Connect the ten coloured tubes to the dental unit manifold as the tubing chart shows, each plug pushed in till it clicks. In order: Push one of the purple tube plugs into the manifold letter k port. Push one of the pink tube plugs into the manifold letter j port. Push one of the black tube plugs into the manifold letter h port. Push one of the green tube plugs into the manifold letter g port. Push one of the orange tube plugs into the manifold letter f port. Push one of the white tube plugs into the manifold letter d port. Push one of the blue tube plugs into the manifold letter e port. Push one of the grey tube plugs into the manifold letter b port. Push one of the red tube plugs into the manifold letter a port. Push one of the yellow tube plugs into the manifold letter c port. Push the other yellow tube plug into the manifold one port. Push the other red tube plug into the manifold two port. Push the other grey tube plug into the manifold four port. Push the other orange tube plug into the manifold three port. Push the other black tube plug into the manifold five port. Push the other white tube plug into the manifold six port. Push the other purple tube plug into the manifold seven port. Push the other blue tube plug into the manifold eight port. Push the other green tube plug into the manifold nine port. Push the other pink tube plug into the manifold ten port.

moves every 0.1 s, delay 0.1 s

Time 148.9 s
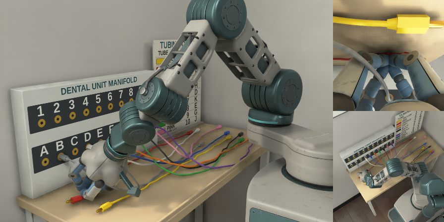C513 R449592441446574539416453474000t500491657i509500657m500510654r490500655e526490431

R500493500t500486501i516500501m500515504r484500503
R500495499500497500500t500483502i515500502m500514504
R501494499500492500500t500491501
R502492500500485500500
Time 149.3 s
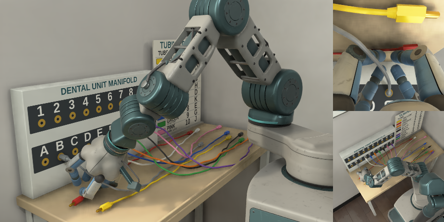C513 R449589441445574537417453471029t500475657i523500657m500523657r477500657e529488433

R502491501499476501500t500501500
R502492501499469500500t500501500
R502492501499465500500
R501492500498463501500e519491543
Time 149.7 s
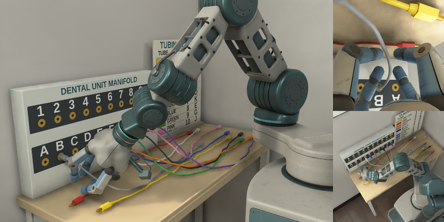C513 R450585440435574515433453443032t500475657i526500658m500525658r474500657e536482445

R500491499498462501500e514497543
R499490499498462501500
R497491497498462501500
R495494497498462502500r501500500
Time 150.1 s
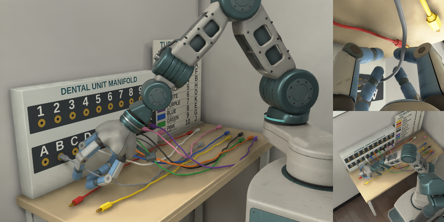C513 R450582439436574479471451418032t500475657i526500658m500525658r474500658e539481461

R493498497498461502500
R493502498498463502500
R493505500499465502500
R495506500499471502500
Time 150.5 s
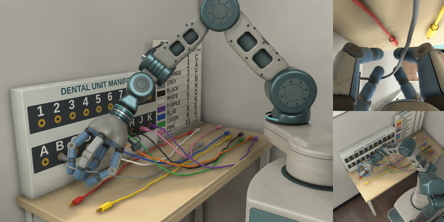C513 R448582438453572448517450415032t500475657i526500658m500525658r476500657e529491474

R496505500499480501500r499500500
R498503498500489501500
R499502497500495500500r497500501
Ri499500499
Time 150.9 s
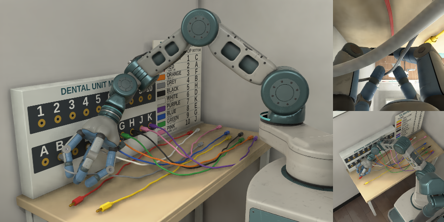C513 R447583438466571438539450422032t500475657i526500658m500525658r478500656e523496477

Rr495500502
hold
R500501496r495500502
R501502493r495500502
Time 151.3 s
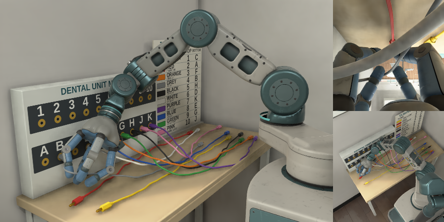C513 R447583438466571438539450423032t500475657i525500657m500525658r476500657e523497478

R501504489i501500501r495500502
R501506487501498499500r495500502
R501508487r495500502
R500511486
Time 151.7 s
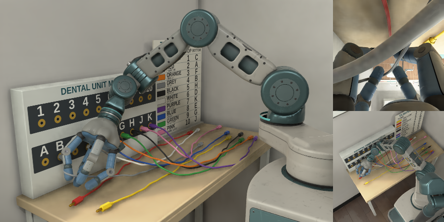C513 R447585436467571438539450422032t500475657i526500658m500525658r474500658e522497476

R498514486500498500500
R498516486
R498516487t500505500i494500500m500495500r504500501
R499513488r505500500
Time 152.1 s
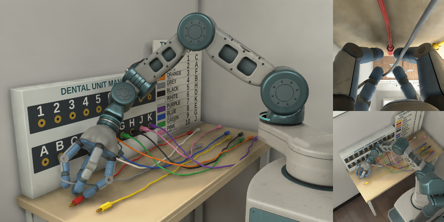C513 R446589434466570437540450423030t500476657i525500658m500524658r473500658e520499476

R499510489t500505500i494500500m500495500r506500500
R500508492t500504500i496500500m500495500r506500500
R500507493t500501500i499500500m500499500r503500500
Rt500508496i486500494m500487494r513500494
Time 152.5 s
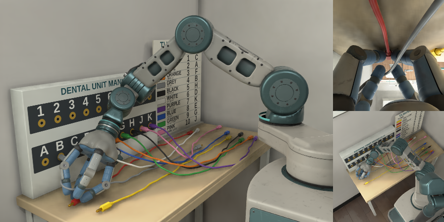C513 R446591433466570437540450423018t500481657i519500658m500519658r480500658e519500475

R500506494t500516492i475500486m500477487r523500487
Rt500516491i474500485m500476486r523500486
Rt500517491i473500483m500481488r520500488
R501502496t500520488i468500478m500476483r525500483
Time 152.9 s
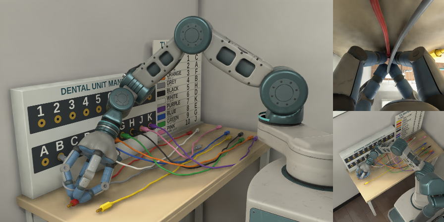C513 R446592432467570437541451423006t500484656i515500656m500509653r488500653e518501475

R501499495t500521487i467500476m500476482r526500482
R503497494m500476482
R505498493
R510496490500501499500
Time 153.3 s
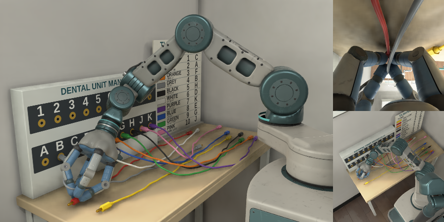C513 R447590431467570437541450423005t500485655i515500656m500509653r488500653e519499474

R515493486500503499500
R519490482501509498500
R519487481501516498500
R517483481501524499500e538471474
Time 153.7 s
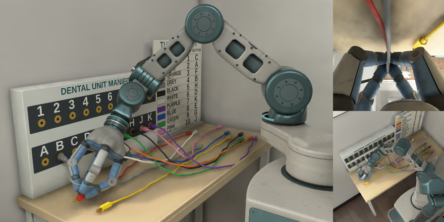C513 R452585429458571443528450418004t500485655i515500656m500508653r488500653e528491470

R513480482501529499500
R505478486501532499500
R495480491501533499500
R488482497501533500500
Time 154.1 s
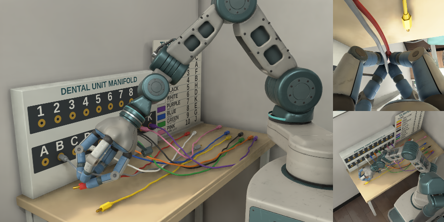C513 R452577427438571467488450414004t500485655i515500656m500508652r488500653e542480458

R484484503501534501500
R480487508501536501500
R477490511501537501500
R476493512501537501500
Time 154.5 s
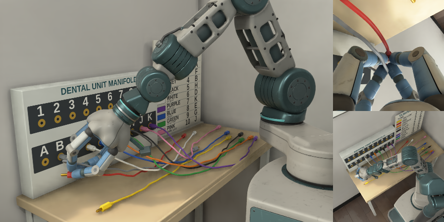C513 R444572430430572500449450430003t500485655i515500656m500507652r488500653e541478447

R476496512501537501500
R477499512501535501500
R480501510501532501500
R486501507501524501500
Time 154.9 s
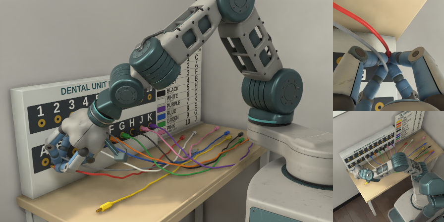C513 R435572435439572532422451461003t500485655i515500656m500507652r488500653e528484434

R491501504501515502500
R496500503501508501500
hold
hold
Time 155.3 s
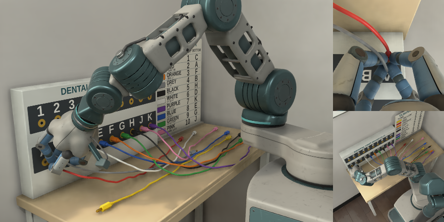C513 R433572437443572541418451472003t500485655i515500656m500507652r488500653e523487430

R500500500
hold
hold
hold
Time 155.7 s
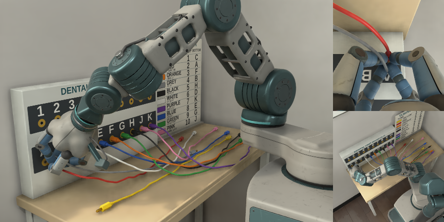C513 R433572437443571541418450472003t500485655i515500656m500507652r488500653e522487430

hold
hold
R497499505
R494499508e498504504
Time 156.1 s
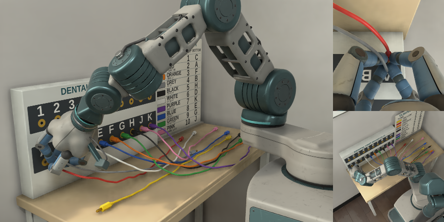C513 R433572437443571541418450472003t500485655i515500656m500507652r488500653e522487430

R494500508e499504505
R495500505
R495499503
R495500503
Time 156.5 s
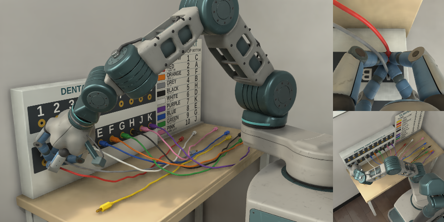C513 R430572440443571541418450472003t500485655i515500656m500507652r488500653e521489432

R496500504
R496499504
R495498506
R493498508
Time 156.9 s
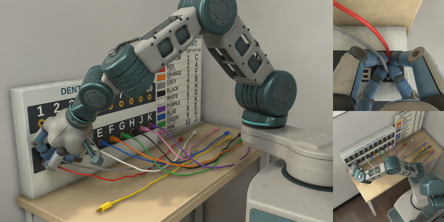C513 R429572441443572541418451472003t500485655i515500656m500507652r488500653e521489432

R491499510
R491499510501500502500
R492500509506501509500
R494500508510501515500
